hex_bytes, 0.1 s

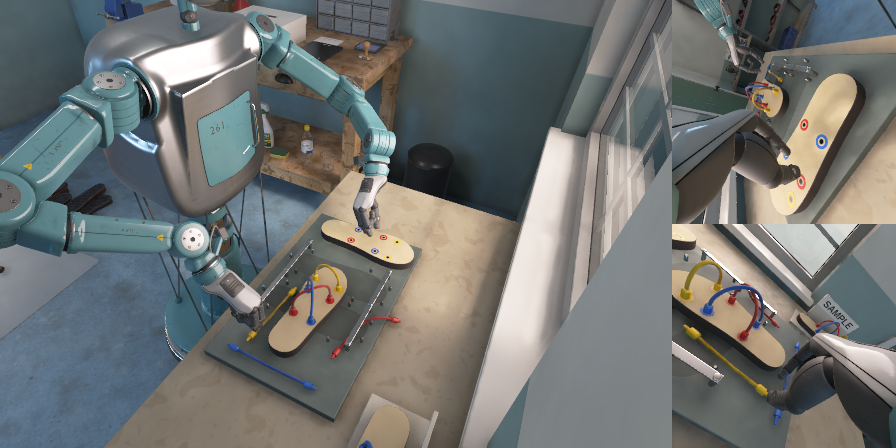R -158 742 539, 1 100 2, 85 0 -52, 12, tips 15 28 124, 15 65 125, 6 44 74. L 121 744 847, 32 93 -20, 55 -1 84, 9, tips 15 -30 125, 16 -64 126, 7 -44 75. Base. Camera 817, 2 65 76, 100 -3 0

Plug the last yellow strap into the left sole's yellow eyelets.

815801879800800800E13800800800800800800800800800800800800800800800E6B800800800800800800800800800800800800
